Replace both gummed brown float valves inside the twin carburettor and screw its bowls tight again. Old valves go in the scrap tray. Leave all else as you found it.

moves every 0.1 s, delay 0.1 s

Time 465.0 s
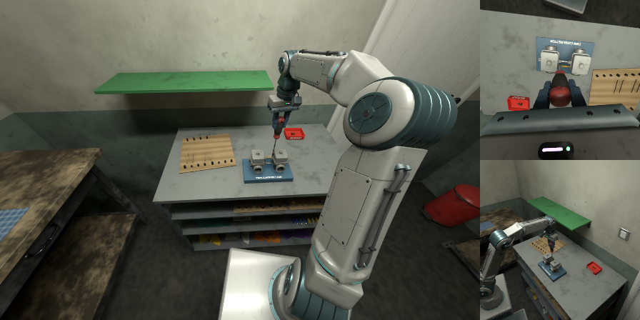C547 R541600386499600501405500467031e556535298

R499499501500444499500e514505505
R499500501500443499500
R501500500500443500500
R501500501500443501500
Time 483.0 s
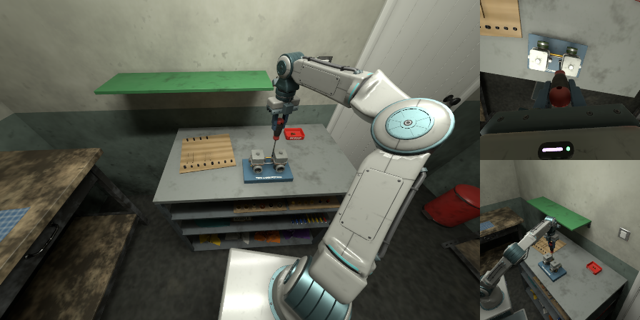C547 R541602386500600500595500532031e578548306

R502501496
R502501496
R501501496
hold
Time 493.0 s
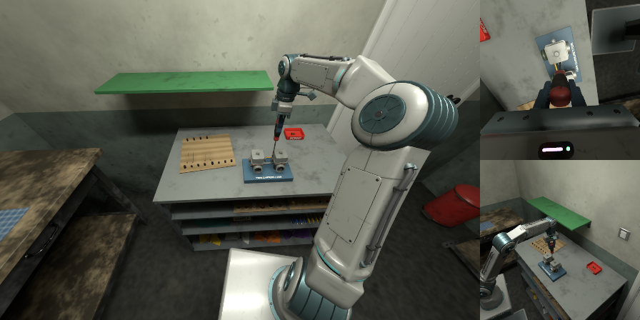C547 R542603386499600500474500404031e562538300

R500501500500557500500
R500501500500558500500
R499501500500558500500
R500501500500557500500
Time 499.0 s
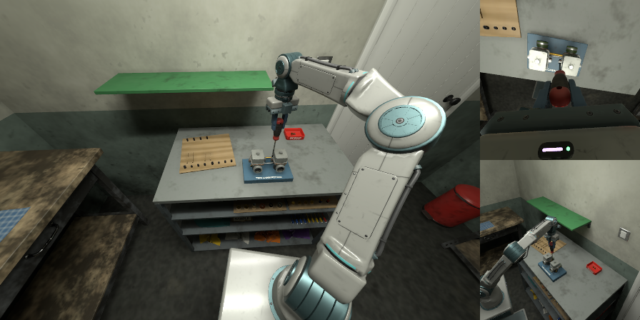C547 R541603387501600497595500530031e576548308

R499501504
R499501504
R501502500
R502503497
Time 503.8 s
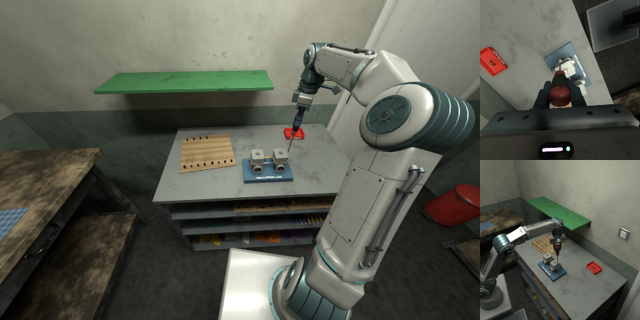C547 R560598387498600500462499408031e565538298

hold
hold
R500499500500499500500
hold
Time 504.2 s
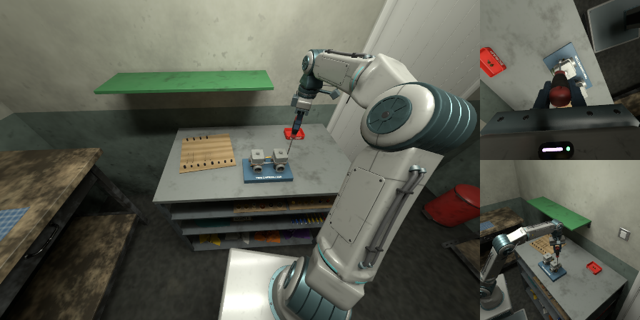C547 R560600387499600500462500408031e565538298

hold
R499501500
R499503500
R499504500
R500503500e504500499
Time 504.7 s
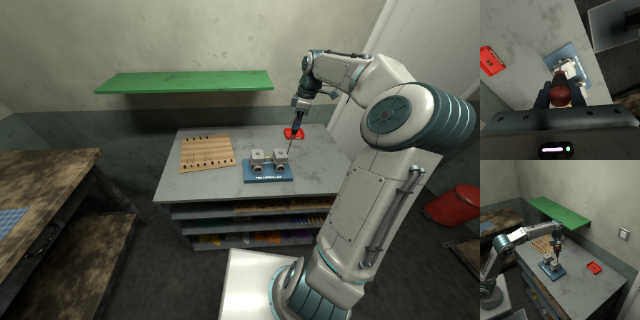C547 R560601387499600500462500407031e565538299

R502502499
R503501499
R504501499
R504501498
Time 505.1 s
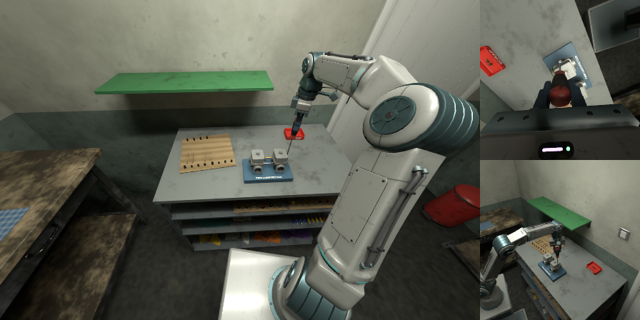C547 R560602387498600501462500407031e567538298

R505501498
R504501498
R504501499
hold
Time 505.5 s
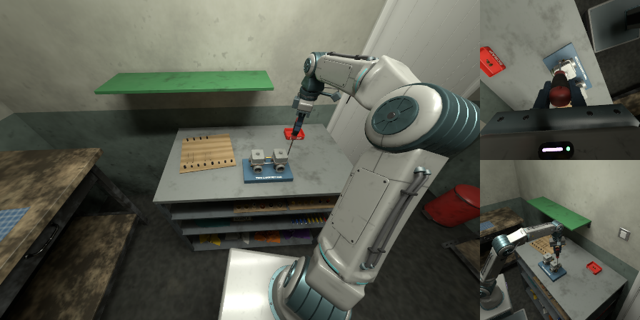C547 R561602386497600501462500407031e567538298

R500502500
R496503501
R496503502
hold
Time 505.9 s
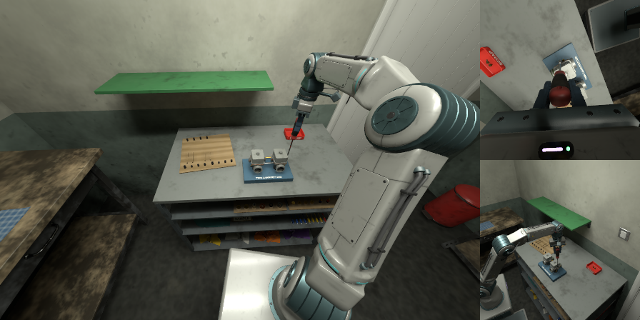C547 R560602386499600500462500407031e566538299

hold
hold
R499501498501524500500
R499501498501548500500
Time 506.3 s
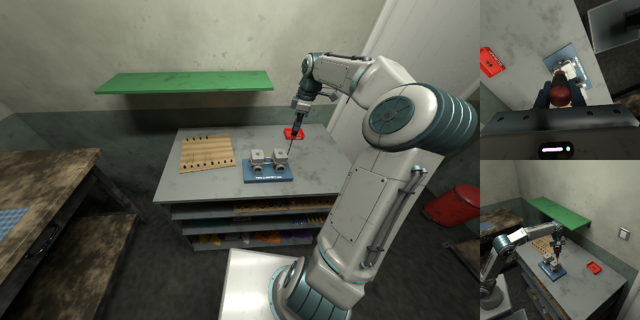C547 R560602387499600500459499409031e565538298

R498501499500558500500
R498501501499558500500
R498501500500558500500
R498501499501558500500
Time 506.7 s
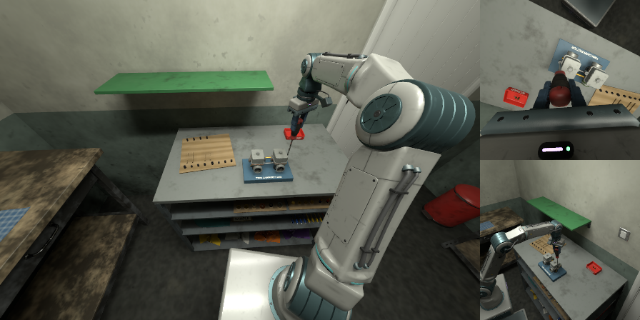C547 R560602386500600501405500469031e560536297

R498501500501558500500
R498501502500558500500
R498501502500558500500e494501503
R499501503500558500500
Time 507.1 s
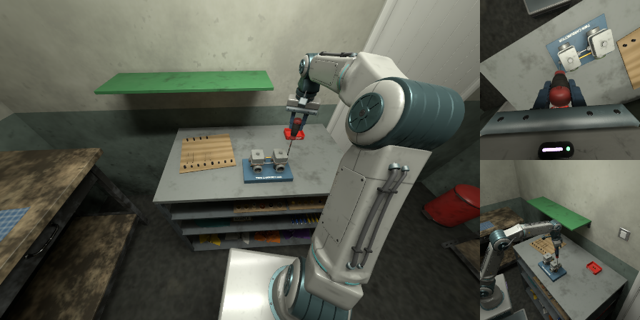C547 R559602386501600501415501552031e556535298

R501501501501558501500
R499501501501558500500
R500501501501558500500
R500501502500559500500
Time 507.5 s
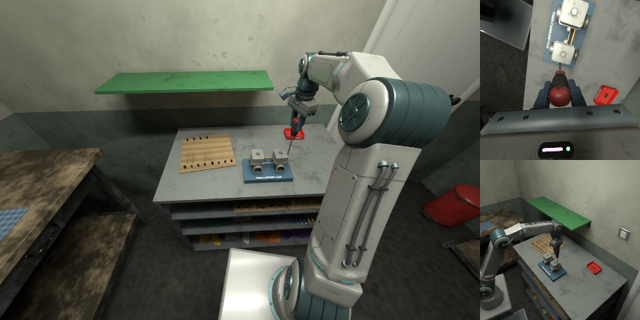C547 R559602386501600500473500596031e553535299

R500501503500559500500
R501501502500558500500
R501501502500558500500
R502501502500558500500
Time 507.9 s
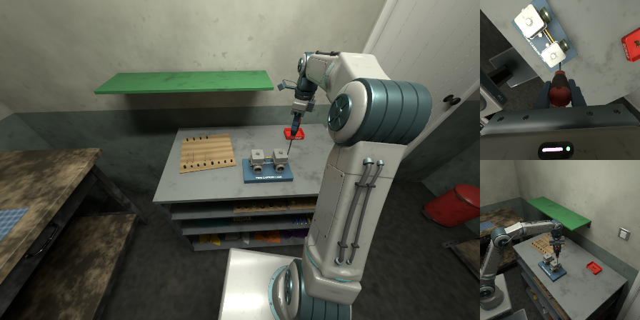C547 R559602387501600499564500577031e549536301

R500501501500558499500
R500501501500553499500
R501497500500530500500
R500493500500501500500
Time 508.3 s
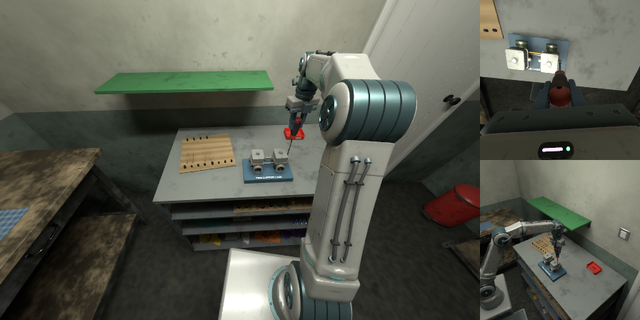C547 R560602388501600498600500510031e546536302

R500493500500472500500e507499498
R498497500500453500500
R499499500500445500500
R498499499500443500500
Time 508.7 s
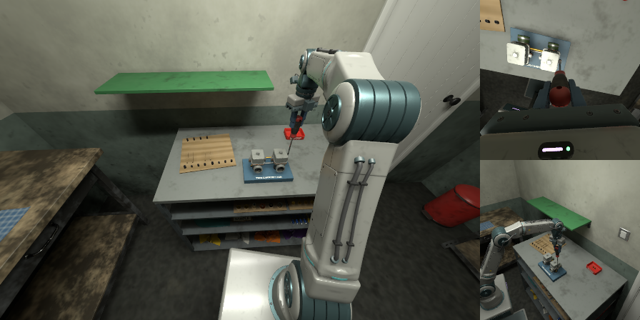C547 R559600388501600498590500544031e548536301

R498499498500443500500
R500500498500444500500
R502500498500444501500
R500499498500443500500
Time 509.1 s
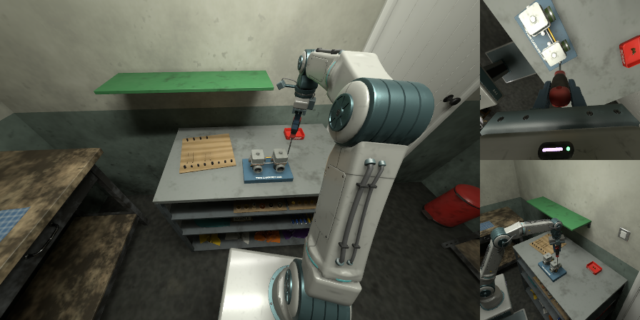C547 R559600387502600499528500596031e550535299

R500500499500443500500
R500500499500443500500
R501500500499443500500e512501498
R502499498500443500500
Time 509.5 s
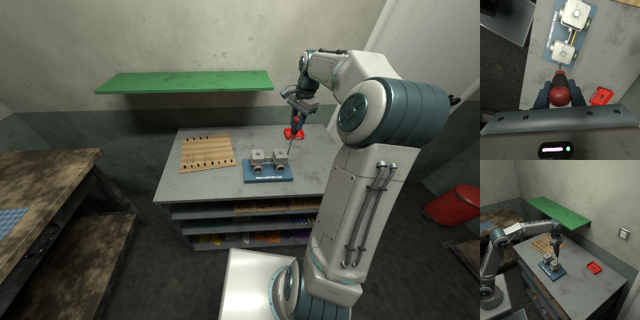C547 R559600386501600501439500579031e555535298

R502500499500444500500
R501500499500444500500
R502500500500443500500
R502499501500443500500
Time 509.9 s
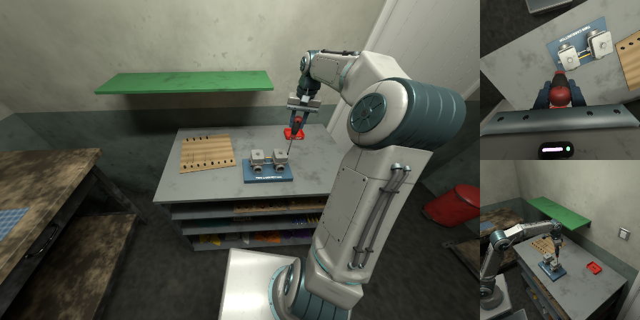C547 R559601386500600501402500518031e558535297

R502499501500443500500
R501500501500443500500
R501500501500443500500e514505502
R501500501500443500500
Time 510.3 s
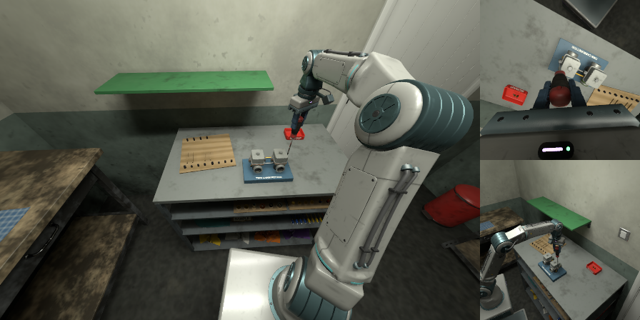C547 R560600387499600501428500431031e564537298

R501500502500443500500
R500500501501443500500
R500500501500444500500
R500499501500444500500
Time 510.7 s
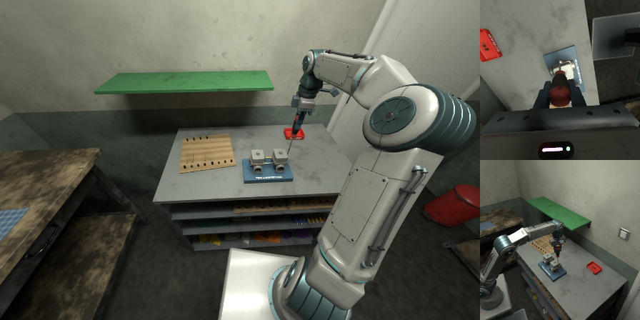C547 R560601387498600500493500400031e568539299

R499500503500443500500e515509505
R499500502500443500500
R499500501500443500500
R498500501500443500500
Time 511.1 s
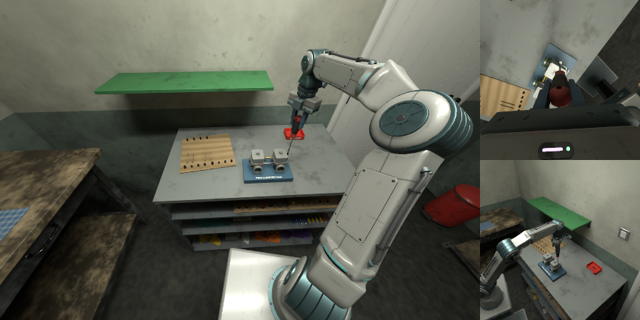C547 R560600388499600498576500436031e575543302

R497500500500443500500
R498500500500447500500
R501501500500467501500
R501503500500488501500
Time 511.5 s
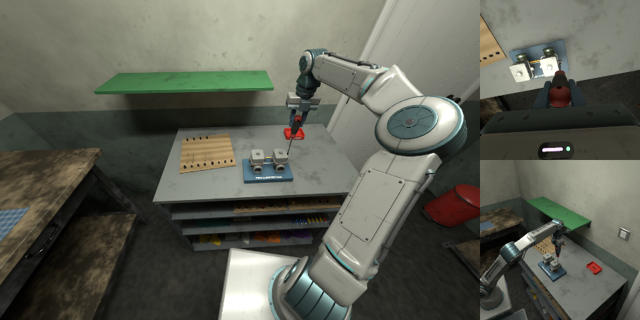C547 R559601388500600498600500502031e578546303

R501504500
R500503499
R500502498
R500501497
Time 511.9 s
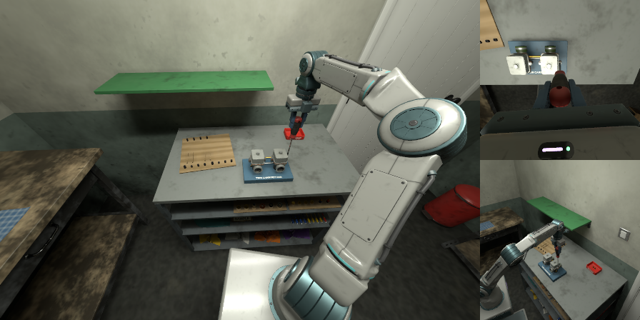C547 R560602388500600499599500512031e580546303

R500501496
R501501496
R501501496e503502500
R501501496e503502500
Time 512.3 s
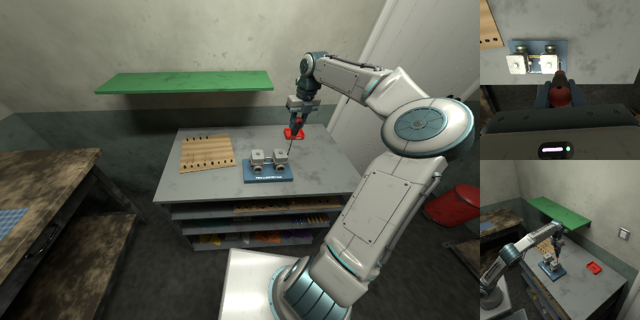C547 R560602387500600499599500512031e580545302

R501501495
R499501496498500499500
R499502500
R499503504
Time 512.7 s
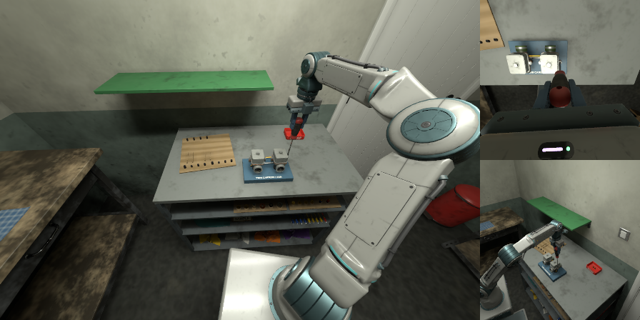C547 R559602386500600501599500512031e581545300

R500503504
R500503502
hold
hold
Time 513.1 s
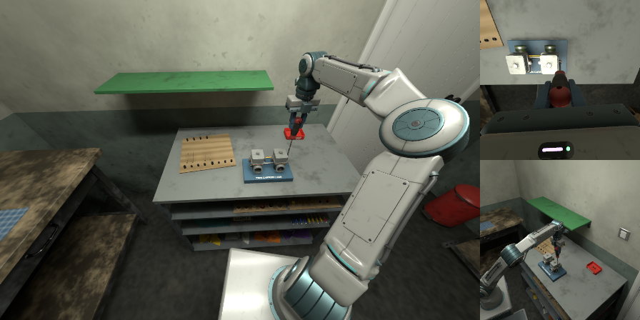C547 R559602387500600498599500513031e580546303

R500501501500523500500
R501501500500547500500
R501501500500557500500
R501501500500558500500
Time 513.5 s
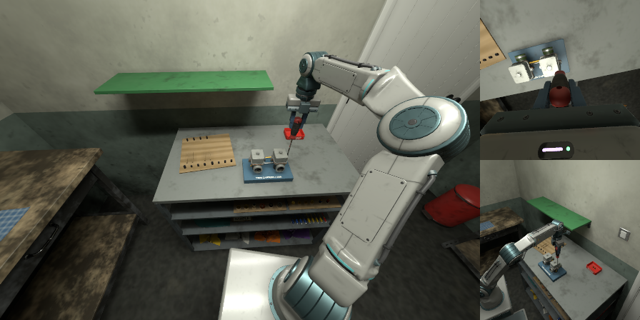C547 R559602388500600498598500480031e578545302

R501501499500558500500
R501501499500558500500
R500501499500558500500
R500501499500557500500e490494497
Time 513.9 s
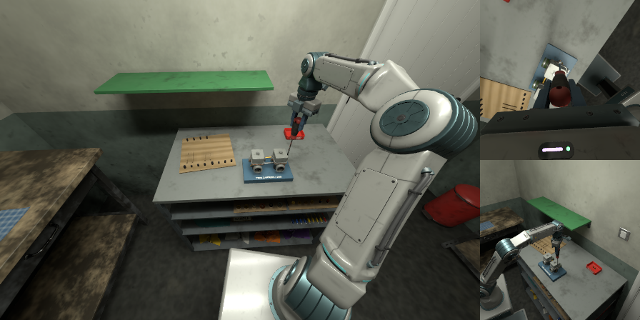C547 R560602387498600499539500408031e570540300

R500501499500557500500
R499501499500558500500
R499501499500558500500
R499501499500557500500
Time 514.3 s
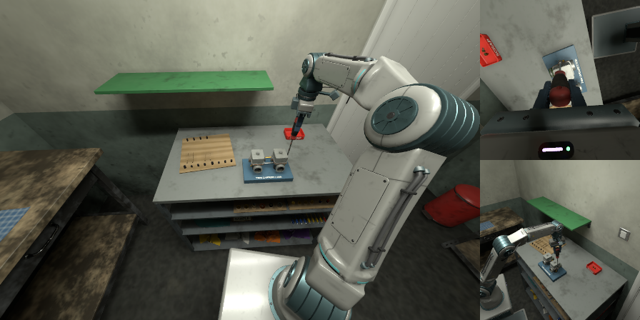C547 R560602387499600500467500406031e566538299

R498501500500557500500
R498501500500558500500
R498501500500558500500
R498501499501557500500
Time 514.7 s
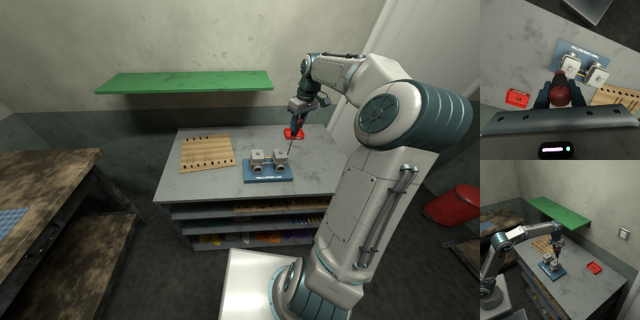C547 R560602386500600501407500463031e561536298

R498501500501557500500
R499501501500558501500
R499501502500558501500
R498501502500558500500e495500503
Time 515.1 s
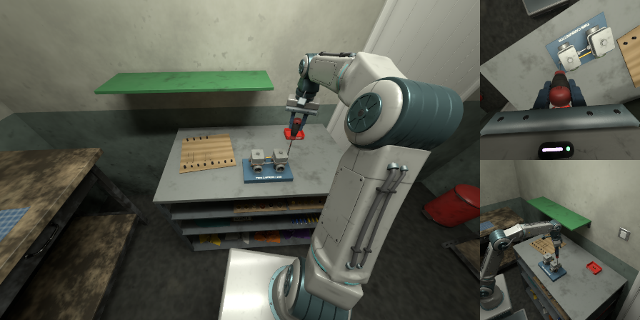C547 R559602386501600501411501545031e556535298

R499501502500557500500
R501501501501557501500
R500501501501558500500
R500501502500558500500
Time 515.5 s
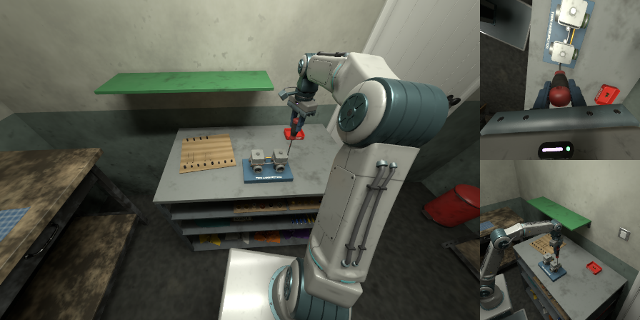C547 R559603386501600500485500599031e552535299

R500501502500557500500
R501501502500557500500
R501501502500558500500
R501501502500558500500
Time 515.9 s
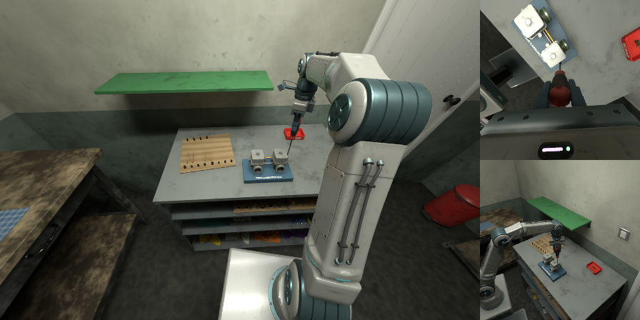C547 R559603387501600499556500583031e549536300

R502501501500558500500
R502501501500553500500
R501497501
R498493500500500499500
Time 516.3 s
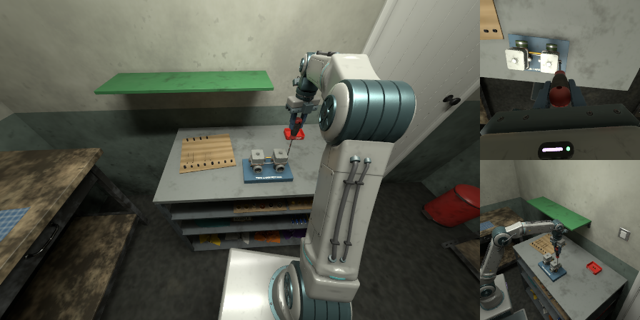C547 R560603388500600498599500515031e546536302

R498493499501472499500
R499496499501453500500
R499499499500445500500e510500497
R499500499500444500500
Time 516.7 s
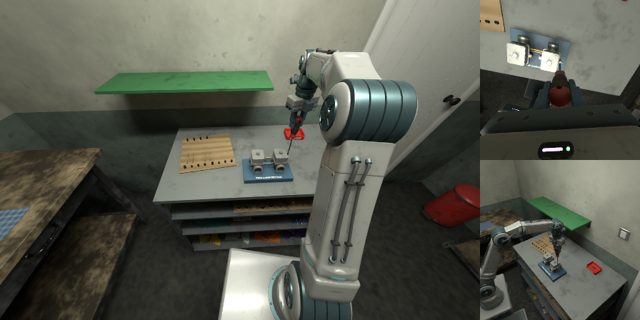C547 R559601388501600499590499544031e547536301

R499500498500444500500
R499499498500443500500
R500499500499443500500
R501500500499443500500
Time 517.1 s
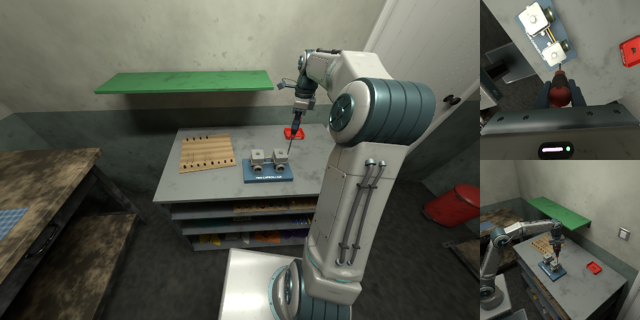C547 R559600387502600500528500596031e550535299

R500500498500443500500
R500500498500444500500
R501499498500444500500
R502500499500443500500
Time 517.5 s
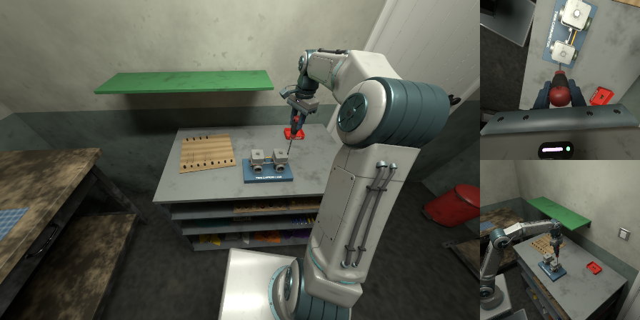C547 R559600387502600501448500585031e553535298

R502500499500443500500e513500498
R502499499500443500500
R502500501499443500500
R501500500500443500500
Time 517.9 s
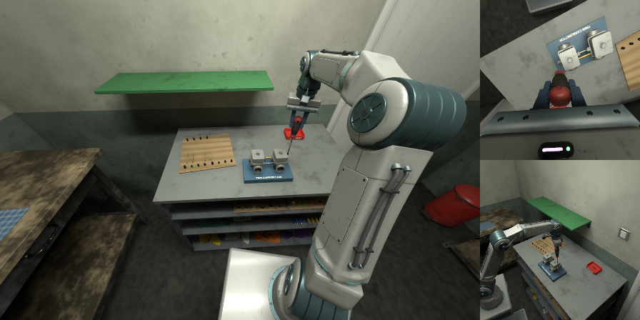C547 R560601386500600501400500507031e559536297

R501500501500443500500
R502500501500443500500
R501500502500444500500
R501500501500444500500
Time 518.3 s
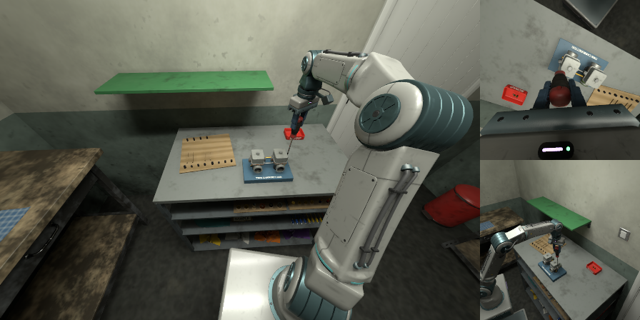C547 R560601387499600501421500439031e562537298

R501499501500443500500
R500500502500443500500e515507503
R500500502500443500500
R500500501500443500500
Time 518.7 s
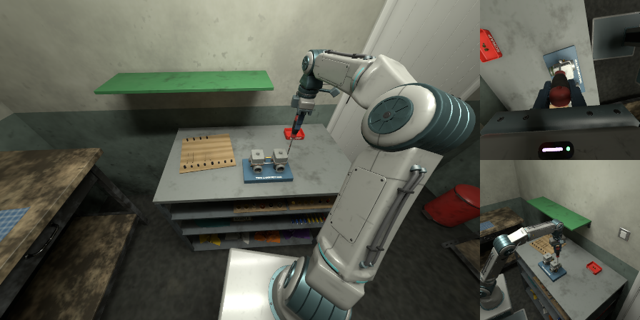C547 R560601387499600500493500400031e567539299

R499499501500443500500
R499499501500443500500
R499500501500444500500
R498500501500444500500
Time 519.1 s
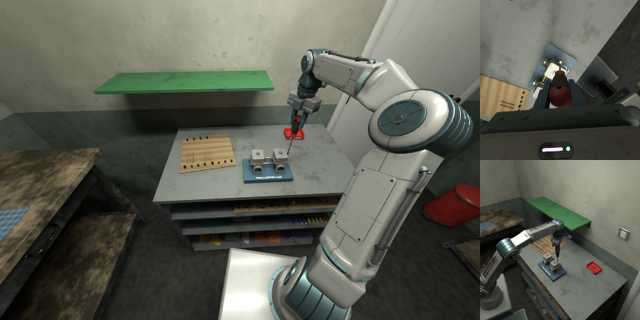C547 R560600388499600498570499428031e573542301

R499500501500443501500e516510505
R500500501500447501500
R500502499500467500500
R499503499500487500500
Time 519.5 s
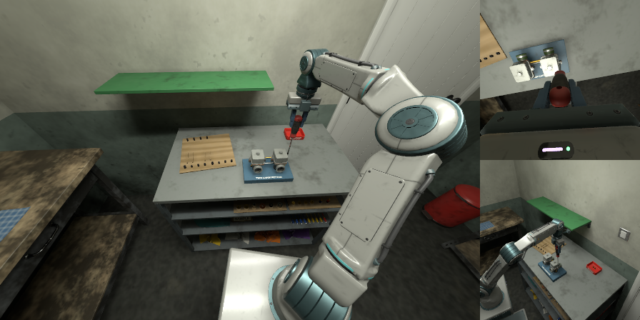C547 R560601388500600498600500501031e578546303

R499503500
R501504500
R500503498
R500501497
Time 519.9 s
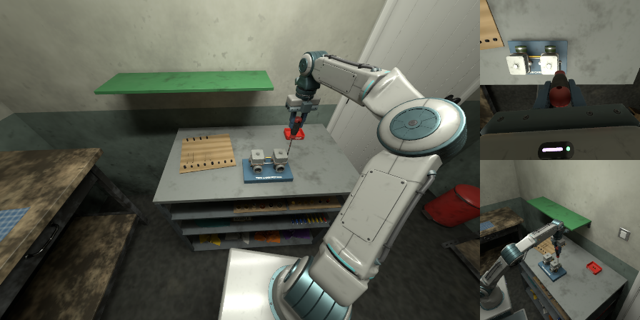C547 R559602388500600498599500513031e580546303

R500501496
R501501496
R501501495
R500501496
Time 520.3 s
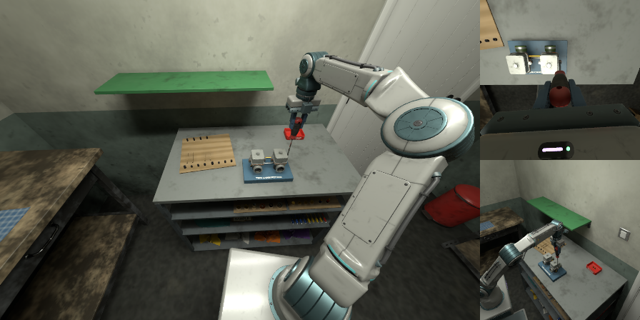C547 R559602387500600499599500513031e580545302

R500501496
R500501496
R500502500
R499503504
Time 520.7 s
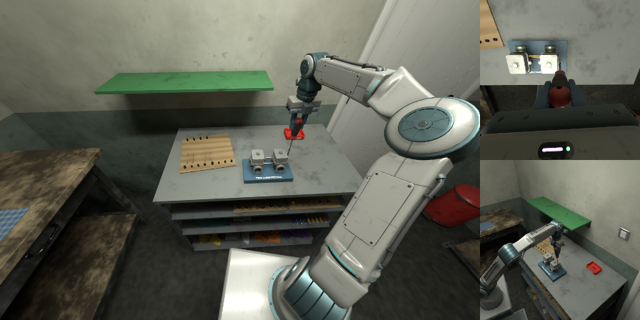C547 R560602386500600501599500513031e580545300

R499503505
hold
hold
hold
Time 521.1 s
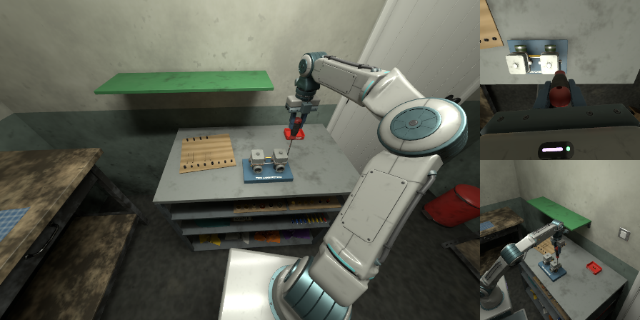C547 R559603388500600498599500513031e580546303

R501501501500524500500
R502501501500547500500
R500501499501557499500
R500501498501558499500
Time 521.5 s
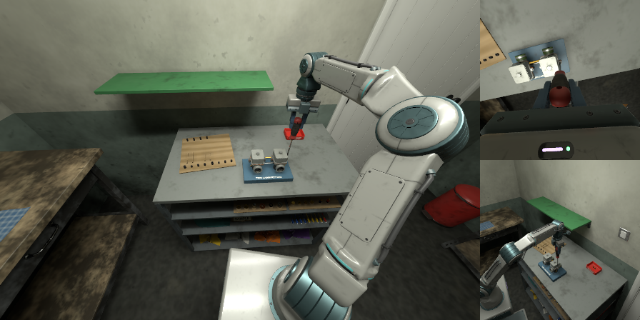C547 R560603388499600498598501480031e577545303

R502501499500558500500e489493495
R501501501499558500500
R501501500499558500500
R499501499500558499500
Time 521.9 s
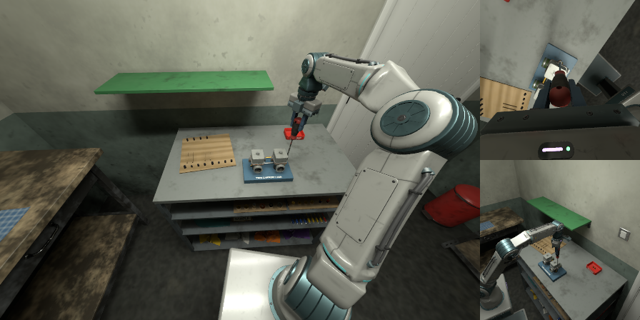C547 R560603387498600499549500413031e572541300

R500501498500558500500
R500501499500557500500
R499501499500557500500
R499501499500558500500
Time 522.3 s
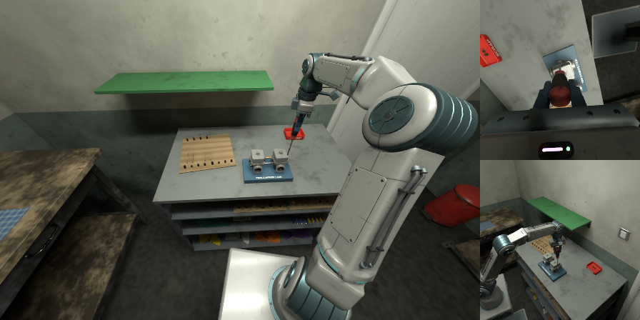C547 R560603387498600500467500406031e565538299

R498501499500558500500
R498501500500558500500e491497499
R498501500500557500500
R499501501500557501500
